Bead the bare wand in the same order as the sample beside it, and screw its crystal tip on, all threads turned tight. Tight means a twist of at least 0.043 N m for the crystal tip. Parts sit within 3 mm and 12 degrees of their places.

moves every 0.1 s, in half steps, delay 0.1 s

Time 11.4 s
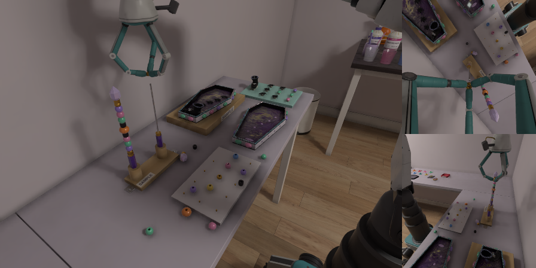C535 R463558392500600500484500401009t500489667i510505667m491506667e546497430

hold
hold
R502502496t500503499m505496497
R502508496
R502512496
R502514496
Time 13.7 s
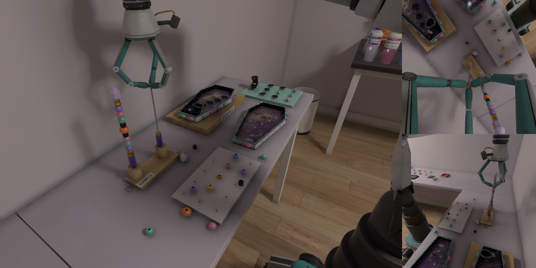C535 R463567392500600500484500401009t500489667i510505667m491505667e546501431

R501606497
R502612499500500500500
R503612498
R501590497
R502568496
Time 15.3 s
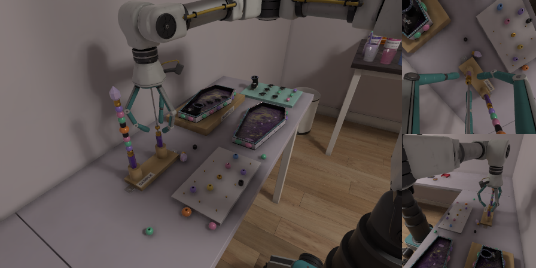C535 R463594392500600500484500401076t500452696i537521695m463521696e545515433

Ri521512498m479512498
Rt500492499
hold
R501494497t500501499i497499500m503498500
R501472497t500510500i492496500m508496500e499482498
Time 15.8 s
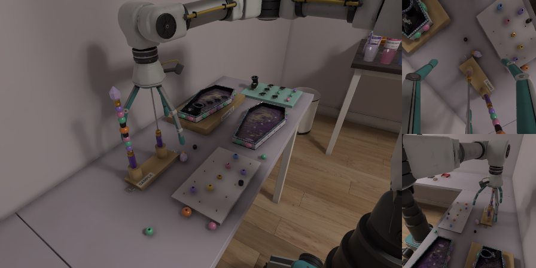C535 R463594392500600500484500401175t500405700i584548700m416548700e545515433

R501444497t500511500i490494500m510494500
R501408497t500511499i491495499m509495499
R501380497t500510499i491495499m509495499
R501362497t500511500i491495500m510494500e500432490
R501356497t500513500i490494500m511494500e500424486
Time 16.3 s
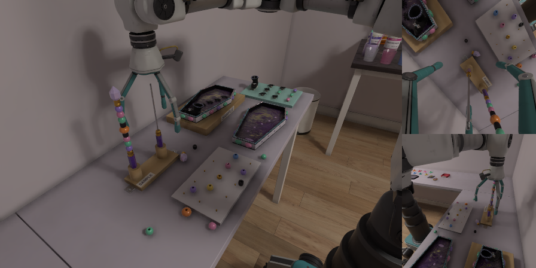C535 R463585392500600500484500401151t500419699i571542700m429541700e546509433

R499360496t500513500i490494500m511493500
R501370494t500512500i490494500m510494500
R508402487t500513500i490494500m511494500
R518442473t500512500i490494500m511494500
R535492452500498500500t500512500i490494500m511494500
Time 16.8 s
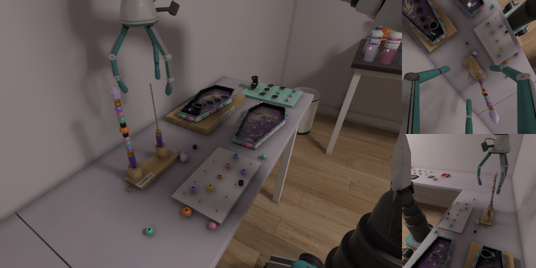C535 R463557392500600500484500401109t500441699i554532700m447531699e546496430

R549536433500494500500t500512500i490494500m511494500
R558570422500484500500t500512500i490494500m510494500e505528514
R559590419499476498500t500512500i490494500m510494500
R557604420499468498500t500512500i490494500m510494500
R554612422499466498500t500512500i490494500m510494500
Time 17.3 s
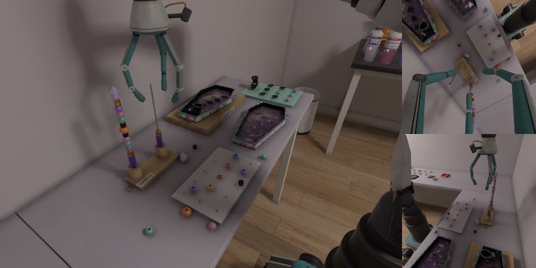C535 R472563380500600500490500400070t500462699i538522699m464521699e547498432

R550616425500464500500t500512500i490494500m510494500
R547618427500464500500t500512500i490494500m510494500e486562497
R544620429500464500500t500505500i490494500m510494500e483564492
R543622432500466500500t500504500i491495500m504498500e483564490
R543622435500472500500t500501500i496497500m504498500
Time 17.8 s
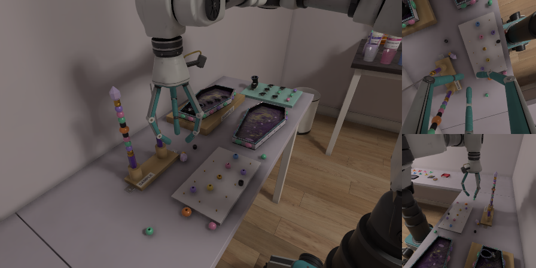C535 R481586366500600500514500401034t500480699i522513700m480512699e545509432

R539618440498480501500t500502499i498499499
R532600451t500506498i494497498m508495498
R522580465t500501500i498499500m501499500
R513548479t500504499i494496498m505497498
Rt500497501i502501501m497502501
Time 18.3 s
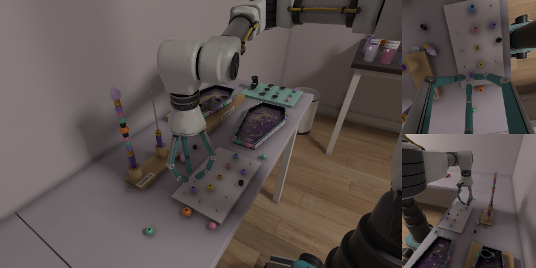C535 R488608356500600500527500404019t500485698i514508698m487508698e542522429

R502508496t500497501
R501502497
hold
hold
R501512497
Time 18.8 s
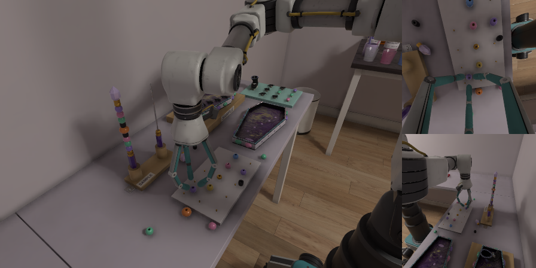C535 R489611355500600500527500404024t500481699i516509699m484509699e542524429

R501526497
R502536499
R502534499502500499500
R502522499
hold
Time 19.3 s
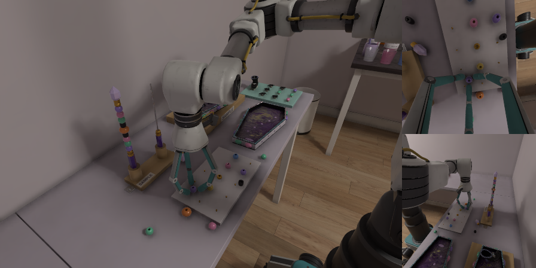C535 R489616355500600500527500404025t500481699i516509699m484509699e541527429

hold
R501500497t500503500i498499500m502499500
Rt500505500i496498500m504498500
Rt500505500
Rt500505500i496498500m504498500
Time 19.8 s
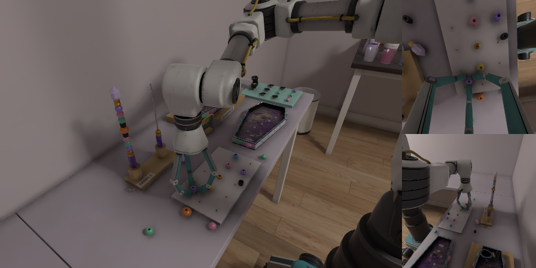C535 R489617355500600500527500404018t500485699i514508699m486508699e541528428

Rt500505500i496498500m504498500
Rt500501500i496498500m504497500
Rt500503499i497498499m504497499
Rt500507497i492495496m509494496
R500496500m509495496
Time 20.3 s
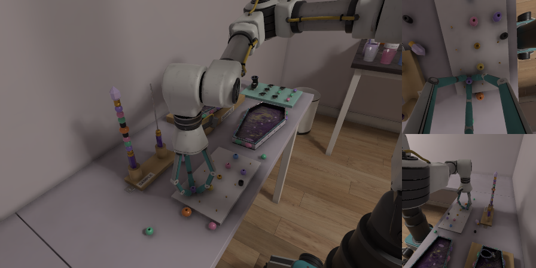C535 R489617355500600500527500404014t500487700i511507700m488507700e541528428

R498474501500504500500
R496446505500508500500i493495497
R488412518500516500500e511446517
R479388533500524500500e516432520
R468372549500530500500e519424521
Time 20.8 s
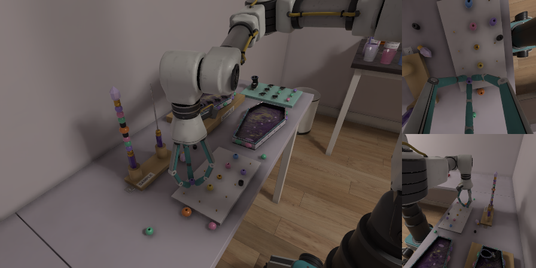C535 R488609357500600500522500402013t500488699i511507699m489507699e542524429

R462368557500534500500e520428518
R459368564500534500500e520430515
R457370568502534499500e521432513
R453374570502534499500e517438508
R450376573502534499500e513438501
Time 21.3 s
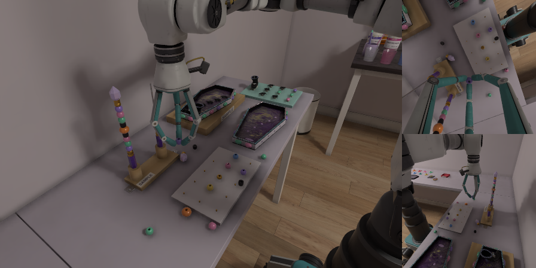C535 R481586367500600500502500400013t500488699i511507699m489507699e546510433

R446380573500534500500e509440496
R442382575500532500500
R441384577500526500500
R441390574500520500500
R449408564
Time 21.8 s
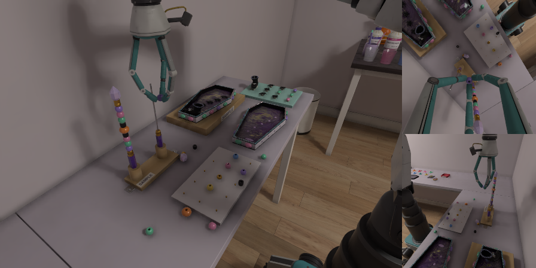C535 R469561384500600499479500402013t500488699i511507699m489507699e547498432

R460428549
R477456527
R489476512503500501500
hold
hold
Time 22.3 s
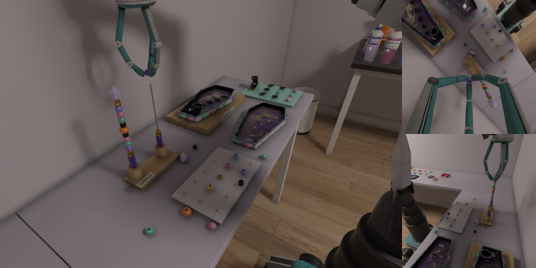C535 R463550392501600500475500403013t500488699i511507699m489507699e546493429

hold
R501498497
hold
R501502497
R502508496
R502512496m507494497
R503514498
R503514498
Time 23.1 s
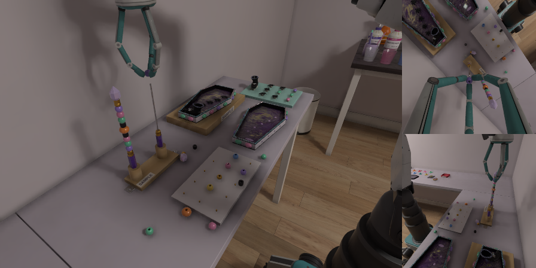C535 R463551392500600500475500403013t500488699i511507699m489507699e546493429

R503514498
R502512496
R501512497
R501514497
R501514497
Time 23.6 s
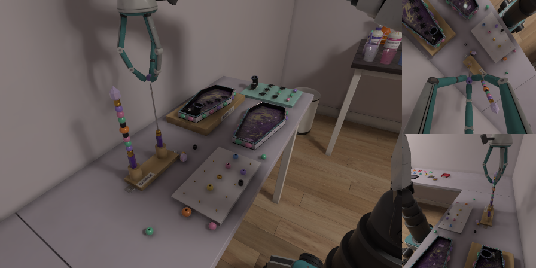C535 R463554392500600500475500403013t500488699i511507699m489507699e546495430

R501514497
R501512497
hold
R502504496
Re503494501
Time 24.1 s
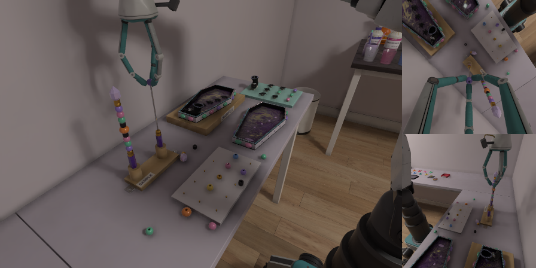C535 R463557392500600500475500403013t500488699i511507699m489507699e546497430

hold
Ri493494498m508495497
hold
R501504497
R501522497
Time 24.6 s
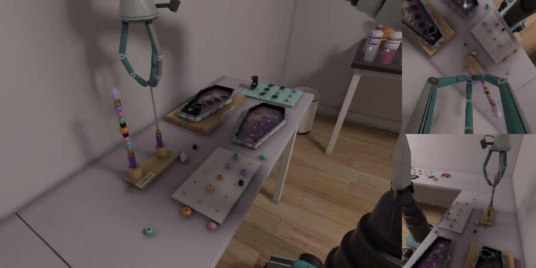C535 R463557392500600500475500403013t500488699i511506699m489507699e546496430

R501546497
R501574497
R501594497
R501608497
R501612497e501562512
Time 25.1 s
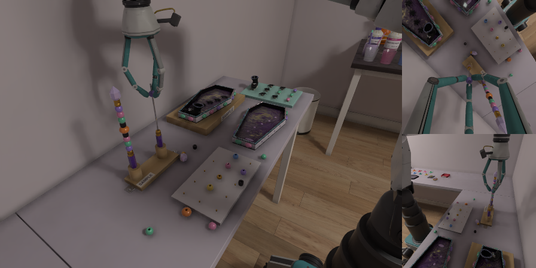C535 R463567392501600500475500403013t500488699i511506699m489507699e546501431

R501610497e497554507
R501602497
R501580497
R502558496t500504499i494496498m505496498
R501532497t500501499i498499499m502499499
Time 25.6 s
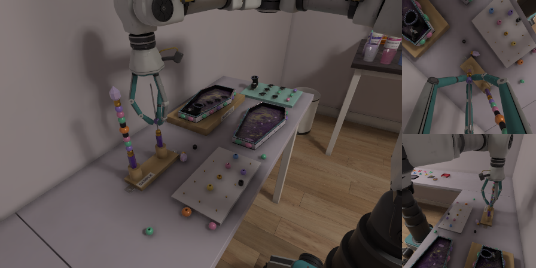C535 R463586392501600500475500403013t500488699i511506699m489507699e545511433

R502516496t500499500i501500500m499500500
Rt500499500i501501500m499501500
Rt500498500i502501500m498501500
Rt500498500i502501500m498501500
Rt500496500i504502500m497502500
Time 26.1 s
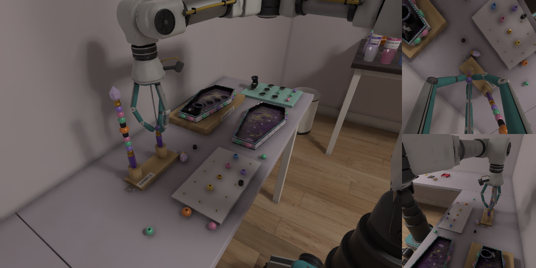C535 R463592392500600500475500403017t500486699i513507700m487508699e545514433

Ri503502500
Rt500497500m498501500
hold
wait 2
R501470497
R501442497
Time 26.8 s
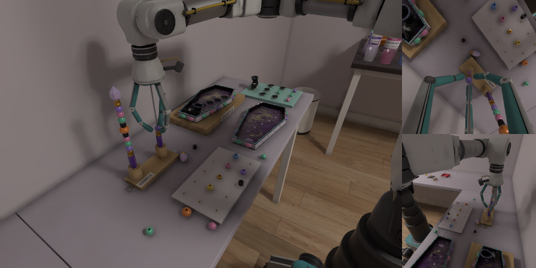C535 R463592392500600500475500403025t500481699i517509700m484510699e545514433

R499402498
R502376499e504438495
R501358497e503428491
R502352496e503424486
R501360494e500432483
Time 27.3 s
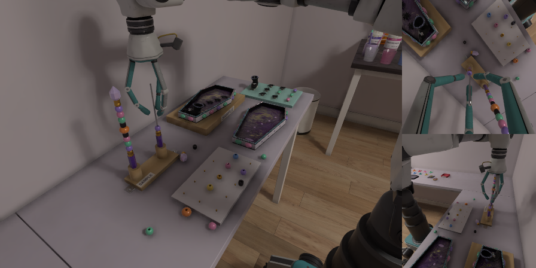C535 R463575392500600500475500403025t500481699i517509700m484510699e546505432

R503376491e500440483
R507414468
R511452442
R518496408
R522528386
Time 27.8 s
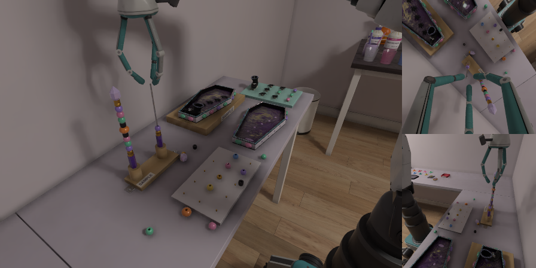C535 R464554389500600500475500403025t500481699i517509700m484510699e546494429

R519558376
R513578377e461532468
R508590383e458536463
R502598390e456544460
R499604392e452552455
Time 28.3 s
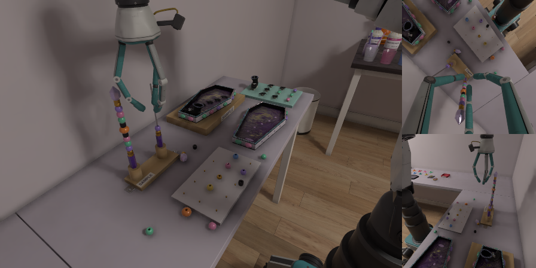C535 R467564367500600501475501403025t500481699i517509700m484510699e539497423

R495608397e453558452
R495612400e456556450
R494612402
R492614404
R491614405
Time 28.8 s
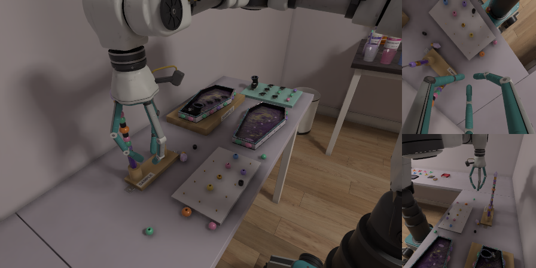C535 R466585347501600500475501403025t500481699i517509700m484510699e530507413

R490616407
R492612414
R494596431
R496576452e486542461
R498546472499500503500
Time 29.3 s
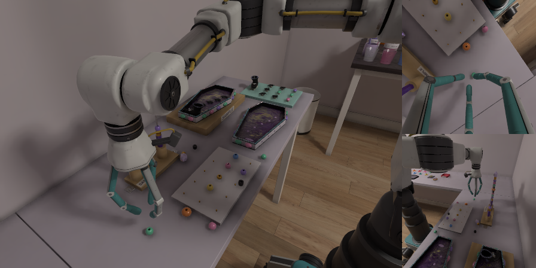C535 R465608330501600500475501403025t500481699i517509700m484510699e522521400

R501524487
hold
hold
hold
hold
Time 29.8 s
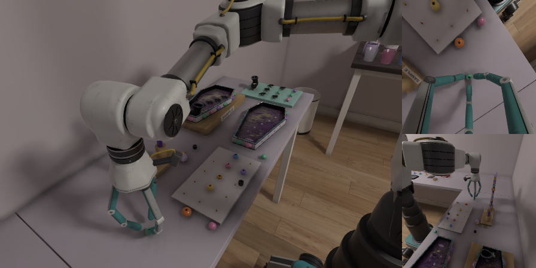C535 R464614327500600500475500403025t500481699i517509700m484510699e521523397

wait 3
R502498499
hold
hold
R502514499
R502528499
R502536499
R502532499
R502522499
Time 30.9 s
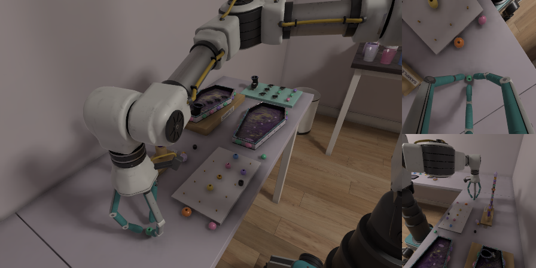C535 R464617327500600500475500403025t500481699i517509700m484510699e522526397

hold
hold
R501500497t500502500i497499500m502498500
Rt500505500i495498500m504497500
hold
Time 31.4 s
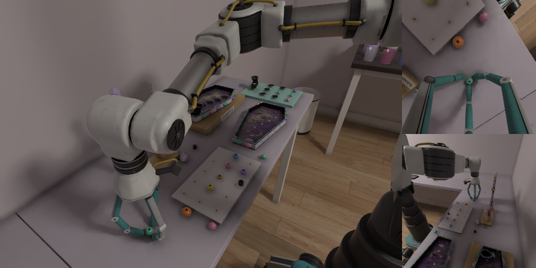C535 R465620327500600500475500403025t500481699i516509700m484509699e522527397

Rt500505500i495497500m504498500
Rt500505500i496497500m504498500
Rt500505500i495497500m505498500
Rt500503499i495497498m505497498
Rt500506497i490494496m509494496
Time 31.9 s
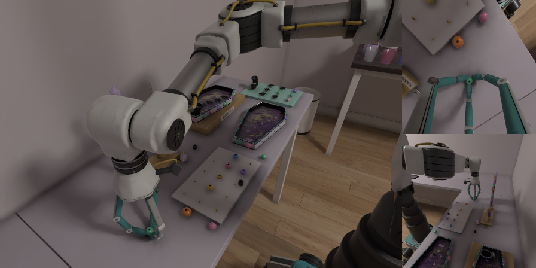C535 R465620327500600500475500403014t500488700i512507700m488507700e522527397

R500496500
R502478503i491495496
R504454509
R510424529
R515404550e520442554
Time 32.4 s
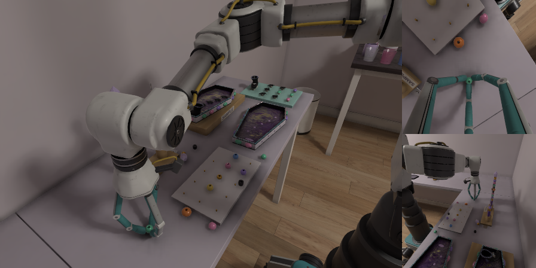C535 R465618328500600500475500403012t500488699i511506699m489506700e522526397

R518392570e529434567
R521388577e536432570
R522386582e540438570
R523388584e547436569
R521390587
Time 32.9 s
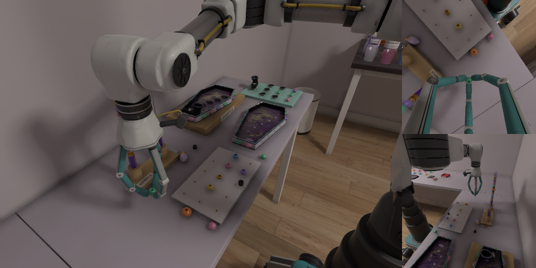C535 R468598340499600500475500403012t500488699i511506699m489506700e527514410

R516392591
R510394593
R505398596
R497400599i492496497m509496496
R491402600
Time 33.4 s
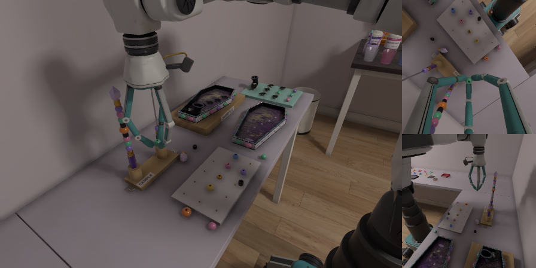C535 R470577358499600500475500403012t500488699i511506699m489506700e537503422

R483406603
R477410605e531460520
R473414606
R473418603
R478432585
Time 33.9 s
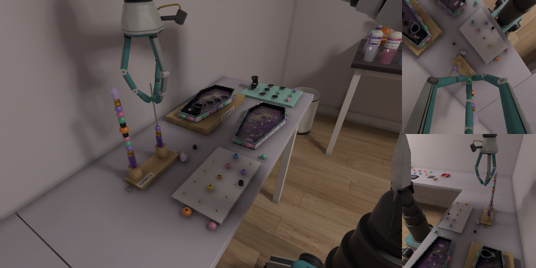C535 R467559379500600500475500403012t500488699i511507699m489506699e544495428

R483448564
R490468538
hold
hold
hold
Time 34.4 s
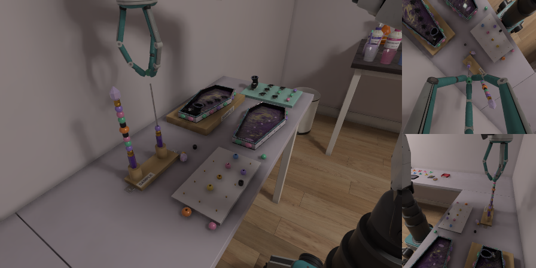C535 R463550392500600500475500403012t500488699i511507699m489506699e546492429

hold
hold
Rm508494497
hold
R501498494
hold
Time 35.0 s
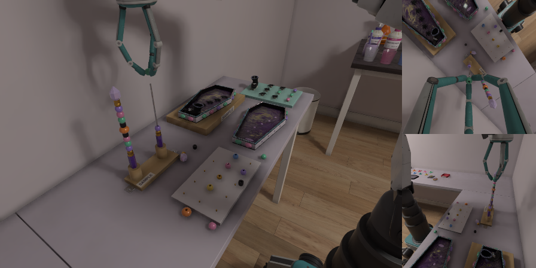C535 R463550392500600500475500403013t500488699i511507699m489506699e546492429

hold
R499500496
R501504497
R501510497
R502512496
R502514496
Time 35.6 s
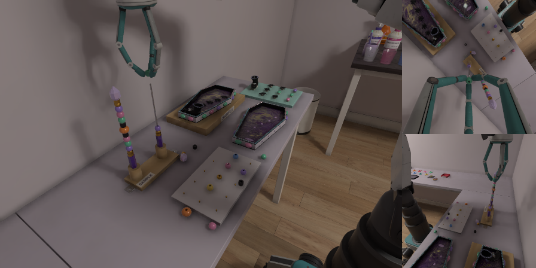C535 R463551392500600500475500403013t500488699i511507699m488506699e546492429

R502514496
R501514497
R501514497i493495497m509496497
R501514497
R499514496
